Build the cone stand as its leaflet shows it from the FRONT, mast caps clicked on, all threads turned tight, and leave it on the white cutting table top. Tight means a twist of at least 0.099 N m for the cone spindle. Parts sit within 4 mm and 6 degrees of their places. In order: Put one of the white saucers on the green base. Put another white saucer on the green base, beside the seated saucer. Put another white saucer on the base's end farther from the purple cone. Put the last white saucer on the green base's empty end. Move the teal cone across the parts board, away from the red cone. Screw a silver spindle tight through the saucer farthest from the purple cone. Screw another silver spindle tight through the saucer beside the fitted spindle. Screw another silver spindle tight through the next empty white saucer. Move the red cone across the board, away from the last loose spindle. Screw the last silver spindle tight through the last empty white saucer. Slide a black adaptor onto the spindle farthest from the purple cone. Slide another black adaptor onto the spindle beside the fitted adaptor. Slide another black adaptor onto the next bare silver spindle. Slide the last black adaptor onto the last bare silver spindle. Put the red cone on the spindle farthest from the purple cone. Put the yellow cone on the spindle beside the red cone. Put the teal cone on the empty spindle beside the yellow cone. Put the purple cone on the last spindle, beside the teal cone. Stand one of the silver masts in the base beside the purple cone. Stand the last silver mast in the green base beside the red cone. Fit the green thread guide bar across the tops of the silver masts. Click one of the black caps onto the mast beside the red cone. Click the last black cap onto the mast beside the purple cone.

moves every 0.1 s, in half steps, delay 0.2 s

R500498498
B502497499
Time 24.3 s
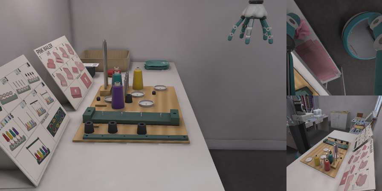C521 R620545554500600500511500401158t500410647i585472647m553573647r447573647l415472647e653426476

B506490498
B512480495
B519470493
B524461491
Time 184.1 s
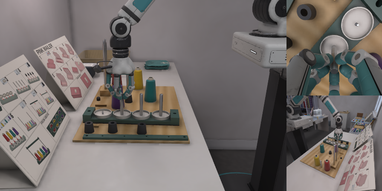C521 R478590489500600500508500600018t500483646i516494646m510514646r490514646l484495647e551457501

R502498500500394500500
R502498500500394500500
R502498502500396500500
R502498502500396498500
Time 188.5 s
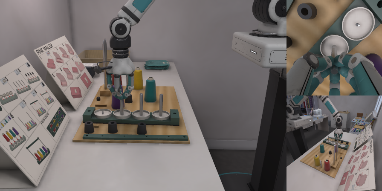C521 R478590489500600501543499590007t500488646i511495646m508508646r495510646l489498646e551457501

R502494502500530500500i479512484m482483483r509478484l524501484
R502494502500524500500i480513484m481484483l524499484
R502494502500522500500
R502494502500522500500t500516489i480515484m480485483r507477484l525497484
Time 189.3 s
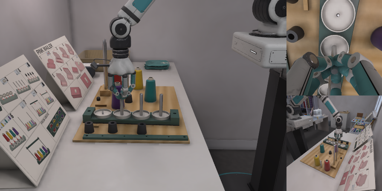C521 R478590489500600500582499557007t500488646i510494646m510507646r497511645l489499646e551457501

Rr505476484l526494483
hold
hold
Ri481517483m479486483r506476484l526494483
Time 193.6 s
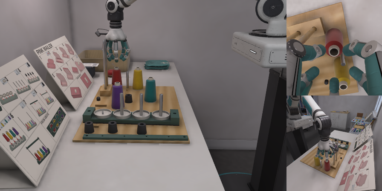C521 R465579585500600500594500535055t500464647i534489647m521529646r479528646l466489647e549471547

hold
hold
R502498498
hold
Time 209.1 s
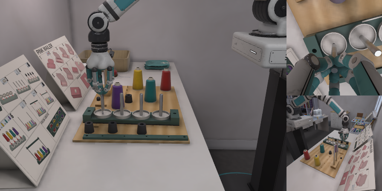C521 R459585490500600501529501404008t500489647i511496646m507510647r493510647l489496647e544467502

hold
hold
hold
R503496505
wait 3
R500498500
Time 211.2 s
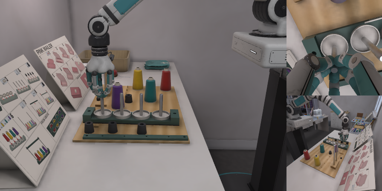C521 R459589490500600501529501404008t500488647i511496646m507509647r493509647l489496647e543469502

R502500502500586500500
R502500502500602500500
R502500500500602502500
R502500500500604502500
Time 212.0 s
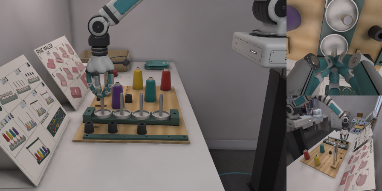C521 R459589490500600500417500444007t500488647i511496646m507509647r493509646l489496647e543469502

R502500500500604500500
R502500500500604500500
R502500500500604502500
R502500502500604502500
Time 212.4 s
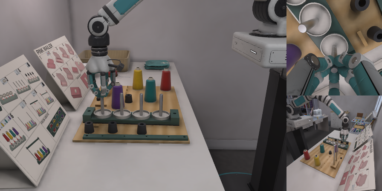C521 R459589490500600501402500519007t500488647i511496646m507509647r493509646l489496647e543470502

R502500502498602500500
R502500500498602500500
R502500500500604500500
R502500500500604500500
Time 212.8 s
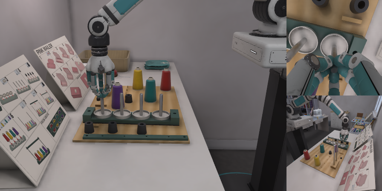C521 R459589490500600500451500587008t500488647i511496646m507509647r493509646l489496647e543469502

R502500502500604502500
R502500502500604502500
R502500500500604500500
R502500500500604500500
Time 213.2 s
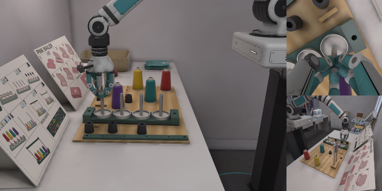C521 R459589490500600500516500599008t500488647i511496646m507509647r493509646l489496647e543469502

R502500502500604500500
R502500502500604502500
R502500502500596502500
R502500500500560500500
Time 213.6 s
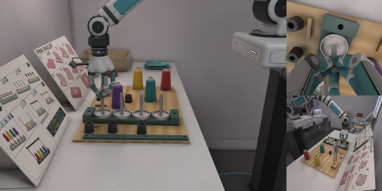C521 R459589490500600500581500559008t500489647i511496646m507510647r493509646l489496647e543469502

R502500500500522500500
hold
hold
R502500502500494500500t500509495i490503494m492489492r507490493l512504493
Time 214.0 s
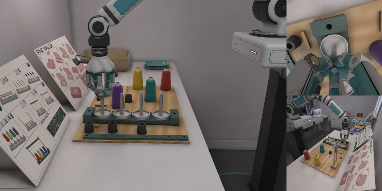C521 R459589490500600500594500535008t500489647i511496646m507510647r493510646l489496647e543469502

R502500502500490500500t500503498i496501498m497496498r503496498l504501498
R502500502500486500500t500499500i501500500m501500500r500501500l499500500
R502502502500476500500
R502502502500444500500t500499500m500500499r500501500
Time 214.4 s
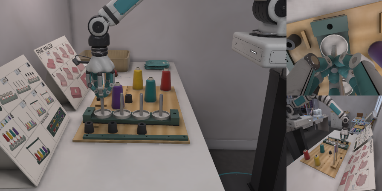C521 R459589490500600501591500542011t500487647i513496646m508511648r492511647l488496647e543469502

R502500502500412500500i501499500m500500499l499500500
R502498500500398500500t500497499i503499499m502502499r498502499l497499499
R502496500498396500500t500496499i505498500m503504499r497504499l495498499
R502496502498396500500l496499499
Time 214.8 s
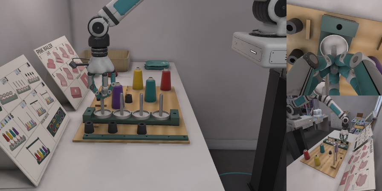C521 R459589490500600501556499583013t500486647i514496646m508512647r491512647l486495647e543470502

R501498504500396500500t500498500i502499501m501502500r499502500l498500500
R504498503500394500500
R504498501500394500500i499500500
R502498502500396500500m500499500
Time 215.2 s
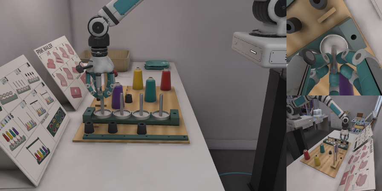C521 R459589490500600500472500596020t500482646i517494647m510515646r489515646l483495646e543470502

R502498502500396500500
R502498502500396500500
R502498502500396500500
R502498500500394500500
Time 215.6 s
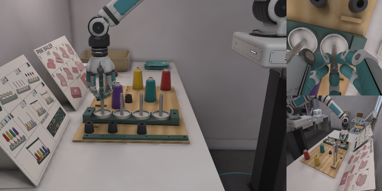C521 R459589490500600500413500548020t500482646i517494646m511514646r489515646l483495646e543469502

R502498500500394500500
R502498502500396500500
R502498502500396500500
R502498502500396500500
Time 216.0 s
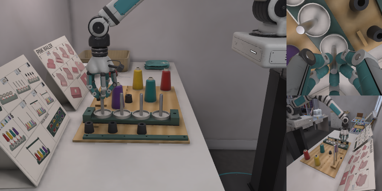C521 R459589490500600500402500482020t500482646i517494646m510514646r489515646l483495646e543469502

R502498502500396500500
R502496502500396500500
R502496500500394500500
R502498500500394500500
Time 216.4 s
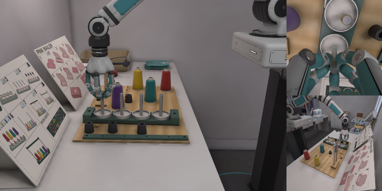C521 R459589490500600500451500413020t500482646i517494646m510514646r489515646l483495646e543469502

R504498503500396500500
R504498503500396500500
R502498502500396500500
R502498502500396500500
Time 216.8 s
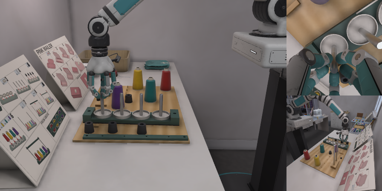C521 R459589490500600500518500402020t500482646i517494646m510514646r489515646l483495646e543469502

R502498502500396500500
R502498502500394502500
R502498500500394502500
R502498500500396500500
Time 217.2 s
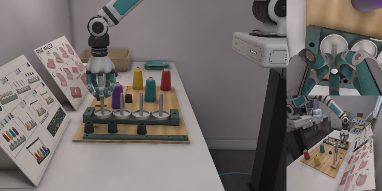C521 R459589490500600500582500443020t500482646i517494646m510514646r489515646l483495646e543470502

R502498502500424500500
R502498502500464500500
hold
hold
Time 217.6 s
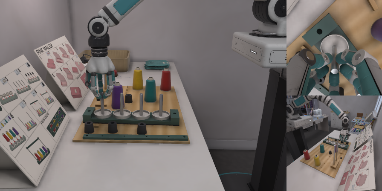C521 R459589490500600500600500494020t500482646i517494646m510514646r489515646l483495646e543470502

hold
R502498502500504500500t500504500i497501500m498497500r502497500l503501500
R502498502500510500500t500505500i496502500m497496500l505501500
R502498502500514500500t500505500i496502500r502496500
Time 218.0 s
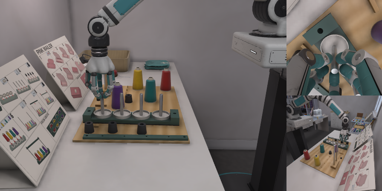C521 R459589490500600500600500493019t500483647i516495646m510514646r490514646l483495647e543470502

R504498503500522500500t500505500i495502500m497496500r503496500l505501500
R504498501500554502500t500503500i495501500m499500500r503496500l505502500
R502498500500586502500t500500499i499500500r502498500l501500500
R502498502500602500500t500505497i494502496m496495496r503496497l506501496
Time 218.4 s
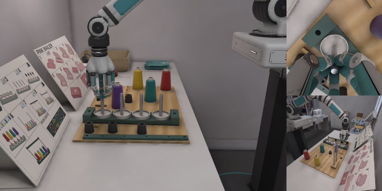C521 R459589490500600500596500471011t500487648i513496648m508511647r492511647l488496648e543469502

R502500502500606500500t500509495i489504493m492490493r505492494l510503493
R502498502500606500500t500511494i486506491m491487491r507488491l514504491
R502498500498604500500
R502498500498604500500m492488492
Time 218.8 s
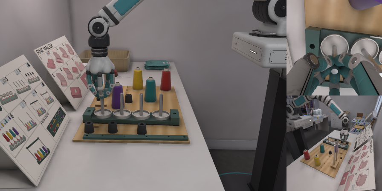C521 R459589490500600501548501412008t500488646i512496647m507510646r493510646l489497646e543470502

R502496500500606500500
R502496500500606500500
R502496500500604500500
R502496502500604502500
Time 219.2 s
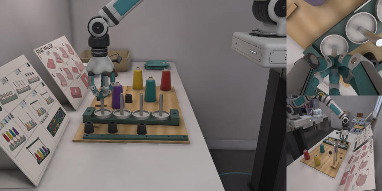C521 R459589490500600500472500404008t500488646i511496646m507510646r493510646l489496646e543470502

R502498500500604502500
R502498500500606500500
R502496500500606500500
R502496500500604500500
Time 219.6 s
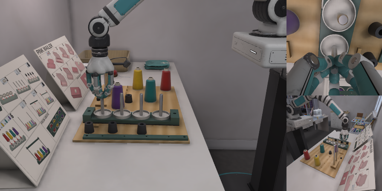C521 R459589490500600501412500452008t500488646i511496646m507510646r493510646l489496646e543470502

R502498502498604502500
R502498502498606502500
R502496500500606500500
R502498500500604500500
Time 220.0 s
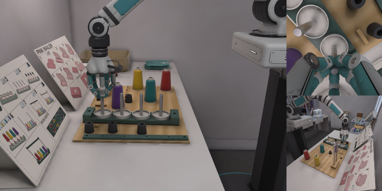C521 R459590490500600500404500528008t500488646i511496646m507510646r493510646l489496646e543469502

R502498500500604500500
R502496502500606500500
R502498502500606500500m494488492r506489492l513502492
R502498502500604502500
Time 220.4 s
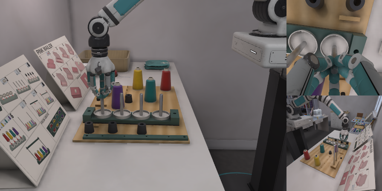C521 R459590490501600500452500588008t500488646i511496646m507510646r493510646l489497646e543470502

R502498502500604502500
R502498502500606500500
R502498502500606500500
R502498502500604500500
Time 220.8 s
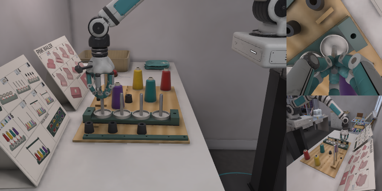C521 R459590490500600500528500596008t500488646i511496646m507510646r493510646l489496646e543470502

R502496500500604502500
R502498500500604500500
R502498502500578500500i487506492m494488493r506489493
R502496502500536500500
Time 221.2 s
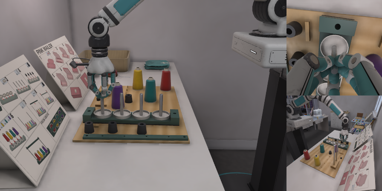C521 R459590490500600500587500549008t500488646i511496646m507510646r493510646l489496646e543470502

hold
hold
R502498502500496500500t500507496i491505494m496491495r504492495l509502495
R502498502500492500500t500502499i497501499m499497499r501498499l503501499
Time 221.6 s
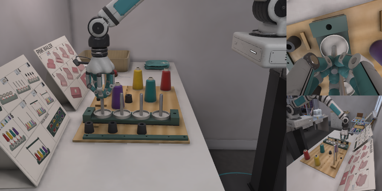C521 R459590490500600500594500534008t500488646i511496646m507510646r493510646l489496646e543470502

R502498502500486500500t500499500i501500500m501500500r500501500l499500500
R502498502500478500500m501500500
R502498500500446500500t500499499i501500499m501500499r500500499
R502498500500414500500m501501499r500501499l499500499
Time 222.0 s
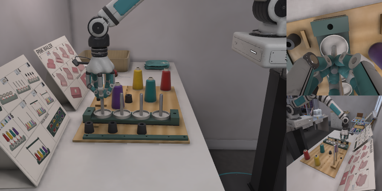C521 R459590490500600500590500544012t500487647i513496647m508511647r492511646l487496647e542470502

R504498503500398500500t500497500i503498500m502503500r498503500l497499500
R504498503500396500500m502503500r498503500l497499500
R502498502498396500500t500497500m501502500
R502498502498394500500r500501500
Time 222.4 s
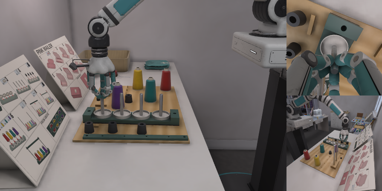C521 R459590490500600501540499591017t500484646i515495646m510513647r490513646l485495646e543470502

R502498502500394500500t500499500i501500500l499500500
R502496500500396500500
R502496500500396500500
R502498502500396500500
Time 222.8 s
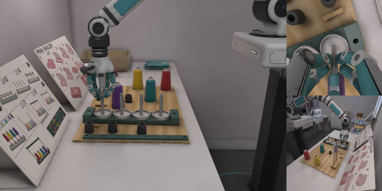C521 R459590490500600500464500593019t500483646i516495647m510514646r490514646l484495646e543470502

R502498502500396500500r500500501
R502498502500394500500
R502498502500394500500
R504498503500396500500
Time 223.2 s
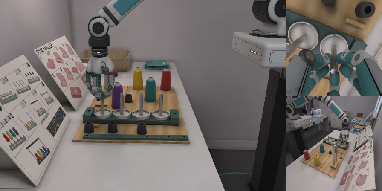C521 R459589490500600500408500540019t500483646i517495647m510514646r490515647l484495646e543470502

R502498502500396500500
R502498502500396500500
R502498502500396500500
R502498500500394500500
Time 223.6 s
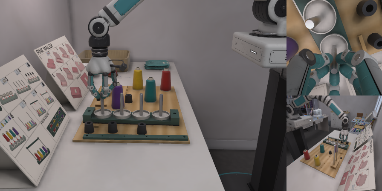C521 R459590490500600500411500455019t500483646i517495647m510514646r490514647l484495646e543470502

R502498500500394500500
R504498503500396500500
R502498502500396500500
R502498502500396500500
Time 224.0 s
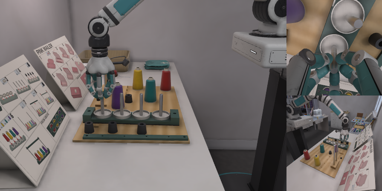C521 R459590490500600500459500409019t500483646i517495647m510514646r490514647l484495646e543470502

R502498500500396500500
R502498500500394500500
R502496502500394500500
R502498502500396500500
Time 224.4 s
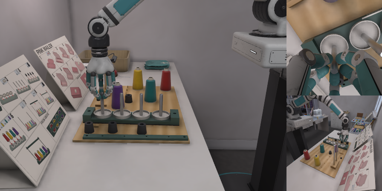C521 R459590490500600500536500407019t500483646i517495647m510514646r490514647l484495646e542470502

R502498502500396502500
R504498503500396502500
R502496502500396500500
R502498502500422500500
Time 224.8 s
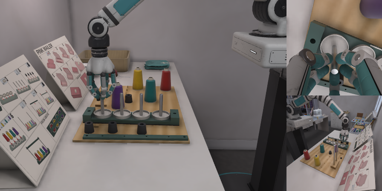C521 R459590490500600500591500459019t500483646i517495647m510514646r490514647l484495646e543470502

R502498500500464500500
hold
hold
Rr500499500
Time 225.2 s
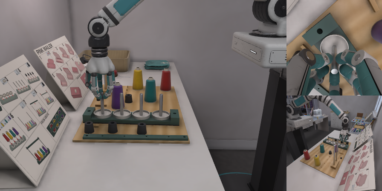C521 R459589490500600500600500493019t500483646i517495647m510514646r490514647l484495646e543470502

R502498502500504500500t500503500i496501500m498497500r502496500l503501500
R502498502500508500500t500504500i495502500m498496500r503495500l504501500
R502498502500514500500t500504500m497496500r503495499l504501500
R502498502500524500500t500504500i495502500m497496500r504495499l505501500
R502498502500554502500t500505500i499500499m499500500r501499499l505501500
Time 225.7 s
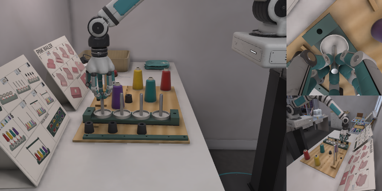C521 R459590490500600500599500489013t500486646i514496647m509512647r492511647l486496647e543470502

R502498502500586502500t500501500i498501499m499498499r502498499l501500499
R504500503500600500500t500504497i492503495m495494495r504493495l506502496
R504500503500604500500t500507495i487504493m492489493r507488493l511503493
R502498500500606500500t500509494i485505491m490488491r509486490l514504491
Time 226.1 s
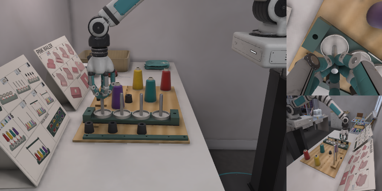C521 R459589490500600500583500445011t500487647i513496647m509511647r493511647l488496647e543470502

R502498500500606500500m491489492r509487491
R502498502500604500500i487506492
R502496502500604502500r508488492
R502496502500604502500
